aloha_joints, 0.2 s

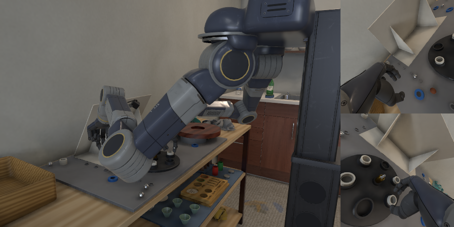R joints 54 42 -100 106 5 -85 62, 461 -170 65, -2 -14 -99, 98 -17 0, 36, tips 15 21 125, 24 72 125, 7 72 126, -10 41 63, -21 39 58. L joints 41 50 -70 91 38 -70 18, 560 134 138, 0 0 -100, -94 34 0, 38, tips 15 -20 124, 24 -73 125, 6 -73 125, -10 -40 66, -21 -39 60. Torso joints 651. Base. Camera -110 762 455, 51 -84 -20, -85 -52 1
[0.713, 0.873, -1.230, 1.592, 0.657, -1.227, 0.311, 0.39, 0.015, -0.020, 0.124, 0.024, -0.073, 0.125, 0.006, -0.073, 0.125, -0.010, -0.040, 0.066, -0.021, -0.039, 0.060, 0.935, 0.739, -1.749, 1.845, 0.088, -1.475, 1.082, 0.37, 0.015, 0.021, 0.125, 0.024, 0.072, 0.125, 0.007, 0.072, 0.126, -0.010, 0.041, 0.063, -0.021, 0.039, 0.058, 0.651, 0.000, 0.000, 0.000]

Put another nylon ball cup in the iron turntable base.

[0.713, 0.873, -1.230, 1.592, 0.657, -1.227, 0.313, 0.39, 0.015, -0.021, 0.124, 0.024, -0.072, 0.125, 0.006, -0.073, 0.125, -0.010, -0.040, 0.066, -0.021, -0.039, 0.059, 0.963, 0.780, -1.642, 1.902, 0.183, -1.571, 1.032, 0.39, 0.015, 0.020, 0.125, 0.024, 0.073, 0.125, 0.007, 0.073, 0.126, -0.010, 0.041, 0.065, -0.021, 0.039, 0.058, 0.651, 0.000, 0.000, 0.000]
